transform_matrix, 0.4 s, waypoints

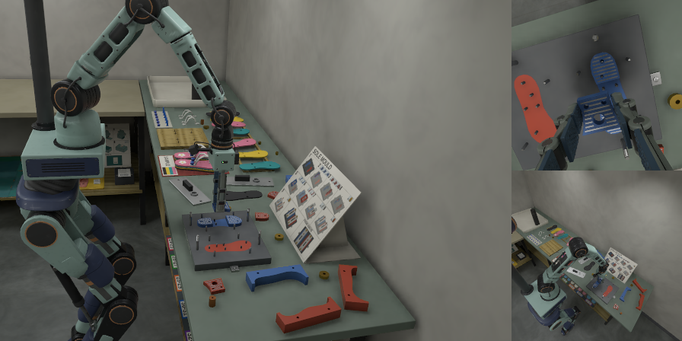R 436 -188 847, 0 -1 -100, -1 100 -1, 40. Base. Camera 169 -1477 1559, 25 87 -41, 97 -24 8
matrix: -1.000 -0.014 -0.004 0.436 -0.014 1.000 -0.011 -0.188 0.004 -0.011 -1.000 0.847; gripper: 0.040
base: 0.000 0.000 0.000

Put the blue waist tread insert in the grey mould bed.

matrix: -1.000 -0.022 -0.004 0.439 -0.022 1.000 -0.011 -0.165 0.004 -0.011 -1.000 0.811; gripper: 0.029
